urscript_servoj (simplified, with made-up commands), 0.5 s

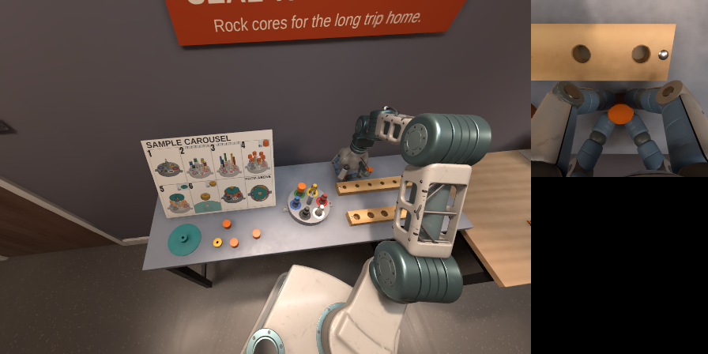R joints 9 -36 36 97 0 47 -56, 598 165 25, 0 0 -100, 12 99 0, 22, tips 0 -19 156, 21 0 157, 0 22 157, -20 0 157. Torso joints 553. Base. Head 31 55. Camera 2 200 714, 49 29 -82, 51 -86 0
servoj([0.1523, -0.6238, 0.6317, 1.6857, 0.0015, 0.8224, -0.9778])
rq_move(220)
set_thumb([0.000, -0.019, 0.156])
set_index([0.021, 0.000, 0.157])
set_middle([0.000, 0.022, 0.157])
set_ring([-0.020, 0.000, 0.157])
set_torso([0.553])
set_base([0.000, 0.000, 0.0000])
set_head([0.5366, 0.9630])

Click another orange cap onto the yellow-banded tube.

servoj([0.1197, -0.6907, 0.4169, 1.8248, 0.0024, 0.8963, -0.8024])
rq_move(243)
set_thumb([0.000, 0.004, 0.144])
set_index([-0.013, 0.000, 0.135])
set_middle([0.000, -0.013, 0.134])
set_ring([0.015, 0.000, 0.134])
